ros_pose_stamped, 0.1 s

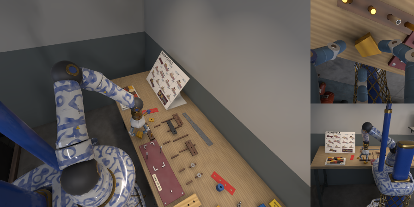R 336 253 55, 0 1 -100, -17 -99 -1, 59, tips 0 -37 146, 32 18 146, -32 19 147. Base. Camera 196 -217 842, 32 60 -74, 90 -43 4
pose: {position: {x: 0.3359, y: 0.2532, z: 0.0555}, orientation: {x: -0.997, y: 0.083, z: 0.000, w: 0.005}}
gripper: {position: 0.0587}
thumb: {thumb_x: 0.0000, thumb_y: -0.0374, thumb_z: 0.1464}
index: {index_x: 0.0322, index_y: 0.0184, index_z: 0.1464}
middle: {middle_x: -0.0325, middle_y: 0.0190, middle_z: 0.1467}
base: {forward: 0.0000, left: 0.0000, turn_left: 0.000}

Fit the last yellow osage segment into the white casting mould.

pose: {position: {x: 0.3374, y: 0.2471, z: 0.0452}, orientation: {x: -0.996, y: 0.093, z: 0.001, w: 0.002}}
gripper: {position: 0.0586}
thumb: {thumb_x: 0.0000, thumb_y: -0.0375, thumb_z: 0.1464}
index: {index_x: 0.0324, index_y: 0.0183, index_z: 0.1463}
middle: {middle_x: -0.0325, middle_y: 0.0192, middle_z: 0.1466}
base: {forward: 0.0000, left: 0.0001, turn_left: 0.000}
